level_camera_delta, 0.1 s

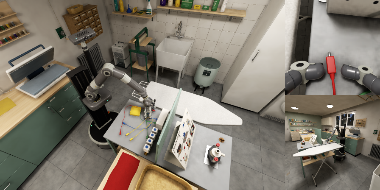R 66 1246 846, 41 86 -30, -45 -10 -89, 26, tips 0 -25 157, 30 124 158, 0 24 160, -30 125 157. Base. Camera 2134, -3 75 66, 100 4 0

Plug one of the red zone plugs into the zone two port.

R499503500500500501501t500499500i500505494m500500500r500500500 B500500500
